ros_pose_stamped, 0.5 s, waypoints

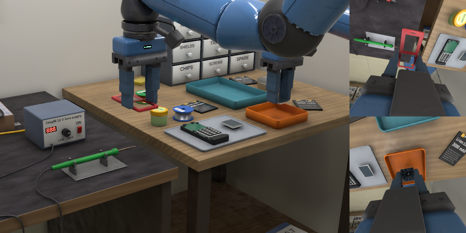R 479 -198 59, 1 1 -100, -26 -97 -1, 33. L 596 169 116, 1 1 -100, -26 -97 -1, 46. Base. Camera -62 927 439, 57 -75 -34, -79 -61 2
right_pose: {position: {x: 0.4791, y: -0.1983, z: 0.0594}, orientation: {x: -0.992, y: 0.129, z: -0.002, w: 0.003}}
right_gripper: {position: 0.0332}
left_pose: {position: {x: 0.5961, y: 0.1685, z: 0.1162}, orientation: {x: -0.991, y: 0.131, z: -0.002, w: 0.004}}
left_gripper: {position: 0.0458}
base: {forward: 0.0000, left: 0.0000, turn_left: 0.000}

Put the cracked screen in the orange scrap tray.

right_pose: {position: {x: 0.4790, y: -0.1967, z: 0.0376}, orientation: {x: -0.992, y: 0.129, z: -0.002, w: 0.003}}
right_gripper: {position: 0.0294}
left_pose: {position: {x: 0.5962, y: 0.1686, z: 0.1162}, orientation: {x: -0.991, y: 0.131, z: -0.002, w: 0.003}}
left_gripper: {position: 0.0345}
base: {forward: -0.0001, left: 0.0000, turn_left: 0.000}
